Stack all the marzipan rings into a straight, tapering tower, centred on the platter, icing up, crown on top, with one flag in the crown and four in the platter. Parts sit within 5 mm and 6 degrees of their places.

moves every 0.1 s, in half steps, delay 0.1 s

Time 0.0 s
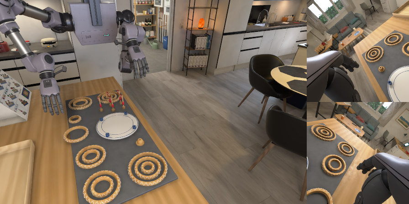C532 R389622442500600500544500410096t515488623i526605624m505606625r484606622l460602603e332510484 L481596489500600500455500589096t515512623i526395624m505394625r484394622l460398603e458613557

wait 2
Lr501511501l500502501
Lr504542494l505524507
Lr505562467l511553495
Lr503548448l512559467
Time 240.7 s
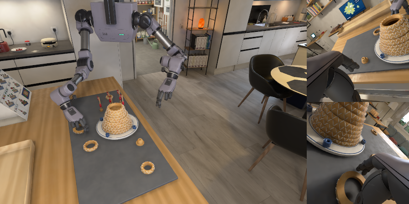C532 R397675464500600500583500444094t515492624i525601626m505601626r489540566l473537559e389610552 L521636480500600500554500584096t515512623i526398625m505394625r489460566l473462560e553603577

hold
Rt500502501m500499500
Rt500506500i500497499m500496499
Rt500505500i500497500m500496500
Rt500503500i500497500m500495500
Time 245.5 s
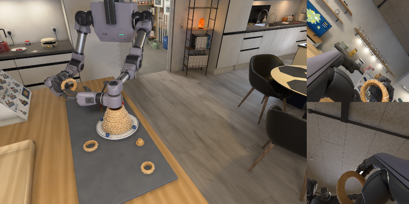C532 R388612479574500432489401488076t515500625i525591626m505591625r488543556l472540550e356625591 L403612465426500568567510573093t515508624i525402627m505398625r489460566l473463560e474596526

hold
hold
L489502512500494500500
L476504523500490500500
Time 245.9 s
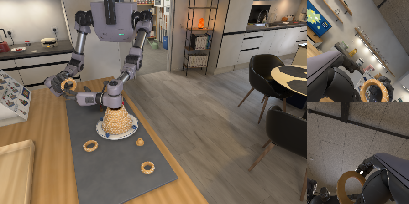C532 R388612479574500432489401488076t515500625i525591626m505591625r488543556l472540550e356625591 L403612465426500567567510573093t515508624i525402627m505398625r489460566l473463560e474598528

L470504530
L471498526
L474498521
L477500519
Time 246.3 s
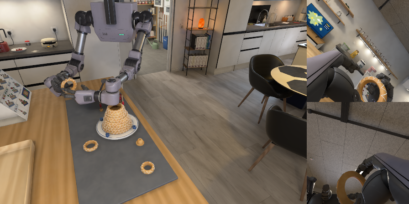C532 R388612479574500432489401488076t515500625i525591626m505591625r488543556l472540550e356625591 L398612470423500564564510576093t515508624i525402627m505398625r489460566l473463560e470605536

L487500511
L495500503500498500500
L500500500
hold
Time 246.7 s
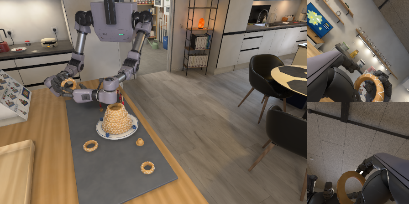C532 R388612479574500432489401488076t515500625i525591626m505591625r488543556l472540550e356625591 L395612472423500564563510577093t515508624i525402627m505398625r489460566l473463560e469606538

hold
L496500501
L493500504
L490500508500502500500
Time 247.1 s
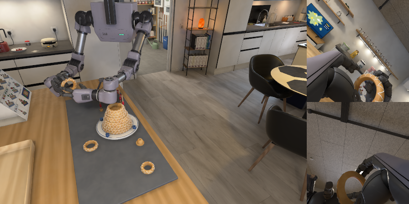C532 R388612479574500432489401488076t515500625i525591626m505591625r488543556l472540550e356625591 L394612472423500564563510577093t515508624i525402627m505398625r489460566l473463560e468607538

L490500508
L492500508
L492500508
L492500508
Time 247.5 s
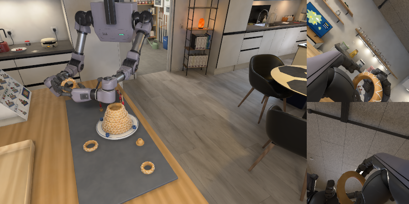C532 R388612479574500432489401488076t515500625i525591626m505591625r488543556l472540550e356625591 L392612474423500564564510576093t515508624i525402627m505398625r489460566l473463560e467607540

L490500506
L492500506
hold
L498500501
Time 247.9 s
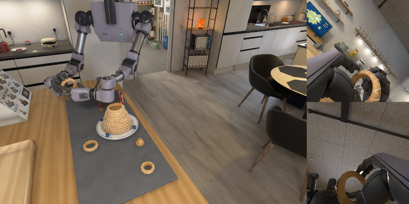C532 R388612479574500432489401488076t515500625i525591626m505591625r488543556l472540550e356625591 L391612475423500564564510576093t515508624i525402627m505398625r489460566l473463560e466608541

hold
hold
Lt500497500m500503500
Lt500495500i500499499m500505500
Lt500495500i500499499m500505500
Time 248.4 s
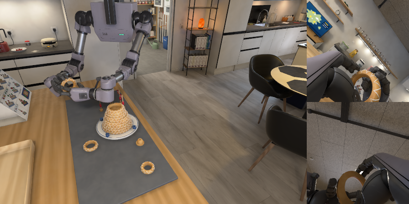C532 R388612479574500432489401488076t515500625i525591626m505591625r488543556l472540550e356625591 L391612475424500564564510576090t515506624i525402627m505400625r489460566l473463560e465608541

Lt499500500i500498499m500505500
Lt500501500i500496498m500505500
Lm500505500
Li501491498m500505500
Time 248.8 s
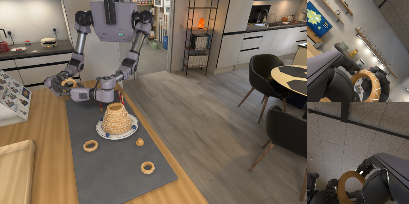C532 R388612479574500432489401488076t515500625i525591626m505591625r488543556l472540550e356625591 L391612475423500564564510576085t515506624i525405627m505407625r489460566l473463560e465608541

Lm500505500
Lm500505500
Lt500499500m500501500
Lt500494501i501500500m500502500r500500499l500500499
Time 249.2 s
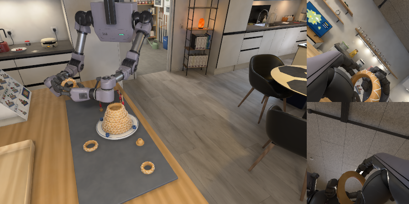C532 R388612479574500432489401488076t515500625i525591626m505591625r488543556l472540550e356625591 L391612475423500564564510576085t515505624i525399626m505411625r489460566l473463560e465608541

Lt500489502i500502501m500504500r500500497l500500497
Lt500487502i500504501m500506499
Lr500500497l500500497
Lm500507499r500500497
Lr500500497l500500498
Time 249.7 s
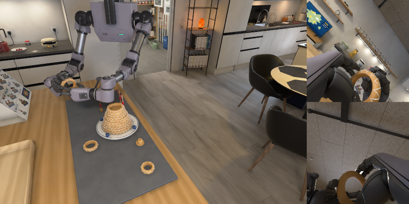C532 R388612479574500432489401488076t515500625i525592626m505591625r488543556l472540550e356625591 L391612475424500564564510576081t515503625i525403627m505411625r489460562l473462556e465608541

Lr500500497l500500498
Lr500499497l500500498
Lr500499497l500499498
Rt500506501i500497501m500497500
Rt500501500i500499500m500499500 Lr500499498l500499498
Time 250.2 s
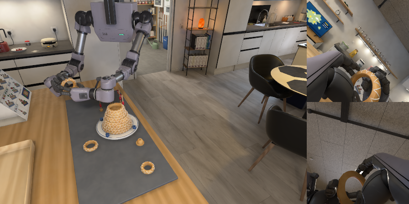C532 R388612479574500432489401488077t514499625i525592626m505591626r488543556l472540550e356625591 L391612475424500564564510576081t515502625i525403627m505411625r488459557l473461553e465608541

Rt500499500i500501500m500501500
hold
Ri500501500m500501500 Lt501490501r500499499l500499499
Rt501500500i500501500m500501500
Rt501497500i500504500m500504500
Rt501493500i501507500m500509500r500499504l500499504
Rr500499505l501498505
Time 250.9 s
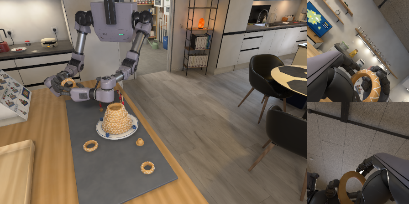C532 R388612479574500432489401488089t515494624i525598626m505598626r488542557l472540551e356625591 L391612475423500564564510576079t515501625i525403627m505411625r488457556l472460551e465608541

Rt500498500m500504500r500499505l501498506
R497500503t500502501r500499505l500499505
R489500512m500499500r500499505
R479500520t500501500l500500502
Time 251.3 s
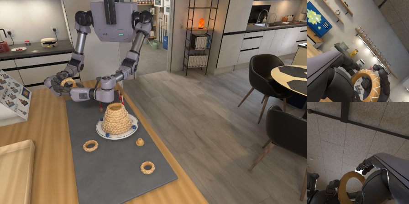C532 R387612480574500432489401488093t515493625i525601626m505602626r489541564l473538558e355624592 L391612475423500564564510576079t515501625i525403627m505411625r488457556l472460551e465608541

R468500529 L500500500
R460500536
R458500539
R463500534
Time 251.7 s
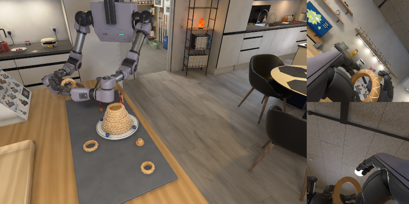C532 R380612487574500432490401488093t515493624i525601626m505601626r489540566l473538559e348623598 L391612475423500564564510576079t515501625i525403627m505411625r488457556l472460551e465608541

R481500520
hold
hold
hold
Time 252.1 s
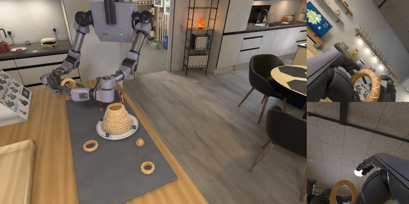C532 R377612489574500432489401488093t515493624i525601626m505601626r489540566l473538559e345622601 L391612475423500564564510576079t515501625i525403627m505411625r488457556l472460551e465608541

hold
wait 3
L525506498490504489500
L552514496480508479500
R502500499 L569518494473512469500
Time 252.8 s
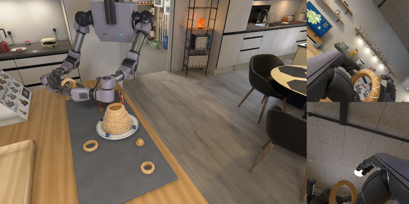C532 R377612489574500432490401488093t515493624i525601626m505601626r489540566l473538559e345622600 L394614475425507566566510574079t515501625i525403627m505411625r488457556l472460551e468608540

L571518495467516465500
L565516495463518464500
L561516496461516464500
L558514500461516466500
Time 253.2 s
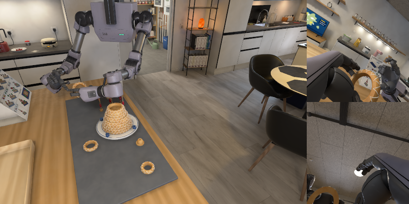C532 R377612489574500432489401488093t515493624i525601626m505601626r489540566l473538559e345622600 L409619474438540567576510565079t515501625i525403627m505411625r488457556l472460551e472606537

L556514499461518466500
L554514499461518468500t500493501i500501500m500508500l500499500
L554514499456518469500
L553516503456518471500
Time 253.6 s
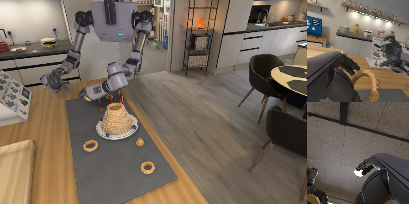C532 R377612489574500432489401488093t515493624i525601626m505601626r489540566l473538559e345622600 L421623473458571557585508553079t515501625i525403627m505411625r488457556l472460551e472606537

L553516503458516471500
L557516504455516473500
L559520502455518473500
L563522503455518475500
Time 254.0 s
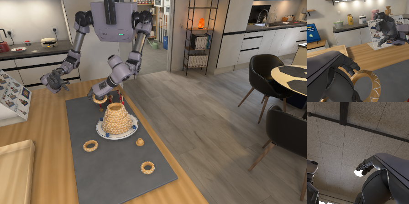C532 R377612489574500432490401488093t515493624i525601626m505601626r489540566l473538559e345622600 L434627473480592533591505540079t515501625i525404627m505411626r488457556l472459551e470610541

L567524502456516477500
L567524504460514480500
L557522502468512486500
L535512500482506491500
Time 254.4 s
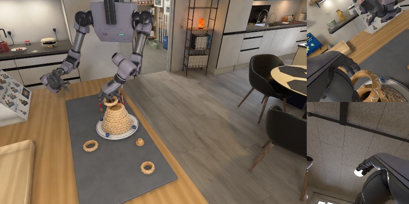C532 R377612489574500432490401488093t515493624i525601626m505601626r489540566l473538559e345622600 L448632473497600505596501529079t515501625i525404627m505411626r488457556l472459551e473616548

hold
hold
L498500500
L500502500
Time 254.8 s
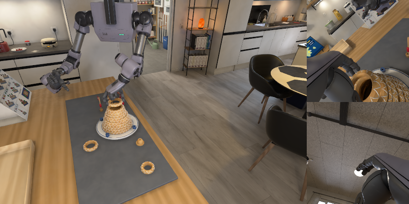C532 R377612489574500432490401488093t515493624i525601626m505601626r489540566l473538559e345622600 L451633472500600500596500528079t515501625i525404627m505411626r488457556l472459551e474616549

L499514498503500505500
L499528496504500507500
L499530498
L498524500501500502500
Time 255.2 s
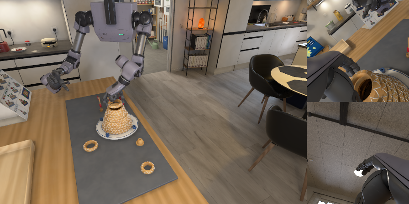C532 R377612489574500432489401488093t515493624i525601626m505601626r489540566l473538559e345622600 L451637472497600502596502528079t515501625i525404627m505411626r488457556l472459551e476617550

L498514501
hold
hold
hold
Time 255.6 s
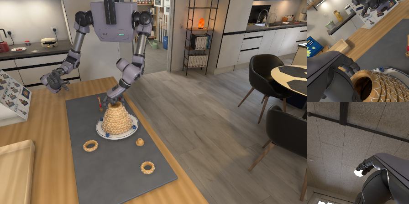C532 R377612489574500432489401488093t515493624i525601626m505601626r489540566l473538559e345622600 L451639472496600502596503528079t515501625i525404627m505411626r488457556l472459551e476617550

R496510491505502505500t500504500i500497500m500497500 L500500500t500496500m500504500
R493522480511504513500t500503501i500499500m500499500 Lt500499500m500501500
R493530471518504519500t500507501i500497500m500497500r500500499l500500499 Lt500501500i500499500m500499500
R491534469523506522500t500501500r500500501l500500501
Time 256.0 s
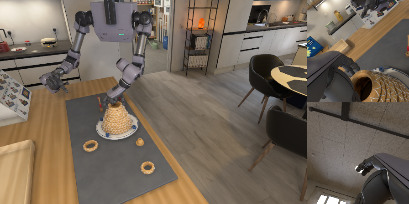C532 R376616486572511431497402481087t515497625i525599626m505599626r489540566l473538559e345621599 L451639472496600502596503528081t515503625i525403627m505410626r488457556l472459551e476617550

R492536467525508525500t500501500i500499500m500499500r500499500l500500501 Lt500501501i500498500m500499500
R491534469526508527500t500505501i500497501m500497500r500500499l500500499 Lm500499500
R493530471526508527500t500499500i500501500m500500499r500500501l500500499 Lt500502500i500498500m500497500
R493528471527508525500t500502500i500498500m500498500r500500499 Lt500501500i500499500
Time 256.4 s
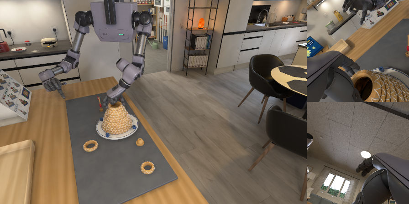C532 R374624479564536432513408463080t515500626i525596626m505596625r489540565l473538559e344621598 L451639472497600502596503528085t515505625i525401626m505409626r488457556l472459551e476617550

R495526472527508525500t500506500i500497500m500497500r500500497l500500498 Li500501500
R495526472527508525500t500509500i500495500m500495500r500500497 L500498498t500501500i500499500m500496500r500502505l500502504
R494526474527508525500t499495499i500502499m500502500r500500502l500500501 L500490500m500493500r500503506l500501504
R494528474527508523500 L500480500i500499499m500493499r500502508l500501504
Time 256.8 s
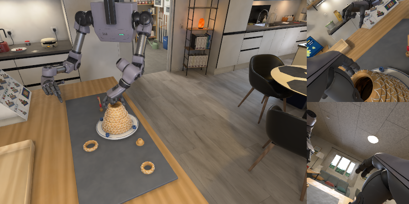C532 R373631474553558439526420446073t515505625i525593626m505593625r489540564l473538557e350623595 L451639472497600502596503528090t515506625i525400626m505403626r489459560l473461554e476617550

R495526472527508523500t500492499l500500502 L500464500m500496500l500501504
R495528472529508524500 L508456500i500499499r500500504l500501504
R495528472529508524500 L542466504500492500500t500501500l500501503
R495528472529508524500 L582482510500484500500i500499500
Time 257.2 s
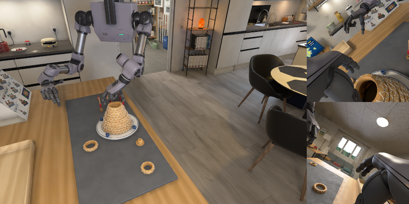C532 R371637468539577450534438430084t515497625i525596625m505597625r489540566l473538559e359624587 L454631472496600502595503530092t515507625i525400625m505399626r489460566l473462559e479617548

R496528472529508524500 L612498513500474498500
R495530470529508524500 L624506514500466498500
R495530470529508524500 L624510514500460498500
R494532468530508522500 L628512517499456498500
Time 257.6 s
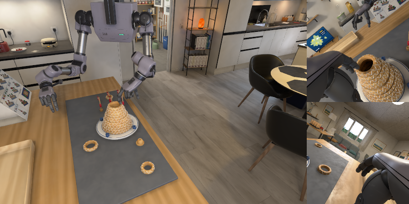C532 R369644463524591467538460417084t515497624i525596625m505597625r489540566l473538559e368622575 L479632475498600501586501551093t515507624i525399626m505399626r489460566l473462559e504621555

R494532468530506522500 L624514514499456498500
R494534466530506522500 L626516514499456498500
R494536464530506520500 L622514513500460498500
R493538463528506519500 L618514514500464498500
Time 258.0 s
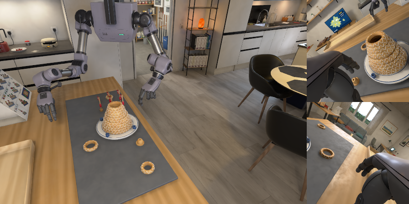C532 R368651456509599487538484409084t515497624i525596625m505597625r489540566l473538559e374616560 L505635478499600500566500575093t515507624i525399626m505399626r489460566l473462559e535615569

R492534465523506516500 L600512510500472498500
R496528472518504513500 L576508508498482500500
R496518485510502509500 L542506504498490500500
L516502502
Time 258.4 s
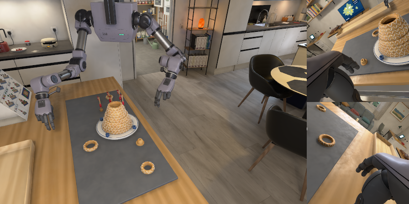C532 R366657451500600500536500407084t515497625i525596625m505597625r489540566l473538559e377608550 L521636480500600500554500584093t515507624i525399626m505399626r489460566l473462559e553603577

hold
hold
hold
B501505498
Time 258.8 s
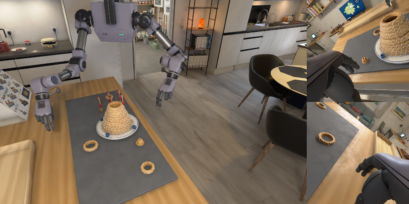C532 R366657451500600500536500407084t515497624i525596625m505597625r489540566l473538559e377608550 L522636480500600500554500584093t515507624i525399626m505399626r489460566l473462559e553603577

B503513495
B505523492
B506533489
B508541485
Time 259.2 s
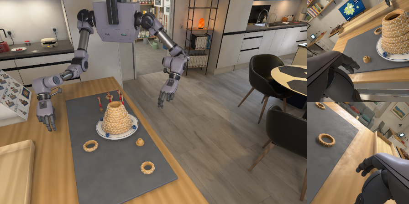C532 R371657450500600500534500406084t515497624i525596625m505597625r489540566l473538559e384608548 L527636475500600500556500583093t515507624i525399626m505399626r489460566l473462559e560603572

B510549482
B512556480
B512561478
B513565476
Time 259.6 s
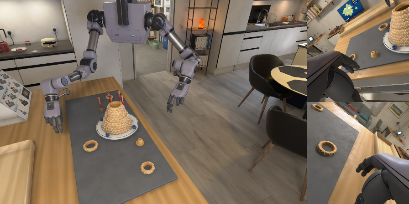C532 R383657446500600500529500404084t515497624i525596625m505597625r489540566l473538559e402608544 L541636462500600500561500580093t515507624i525399626m505399626r489460566l473462559e580603557

B514567476
B515570475
B515570475
B515569475
